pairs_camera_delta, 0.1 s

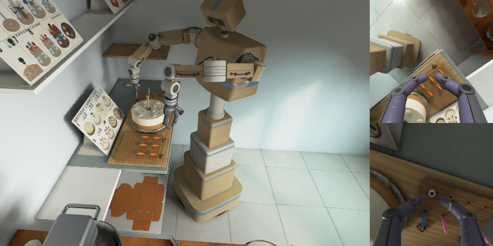R -371 -190 1787, -3 78 62, -21 -61 76, 28, tips 0 -23 146, 0 22 147. L -73 14 1221, -2 79 62, -66 45 -60, 12, tips 0 15 146, 0 -14 147. Base. Camera 1893, 3 -78 -62

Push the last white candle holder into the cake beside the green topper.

R: position x=+0 y=+3 z=+3 grip=-1 thumb thumb_x=+0 thumb_y=+0 thumb_z=+0 index index_x=+0 index_y=-1 index_z=+0 | L: position x=+0 y=+0 z=+0 grip=-1 index index_x=+0 index_y=+0 index_z=+0 | base forward=+0 left=+0 turn_left=+0.0
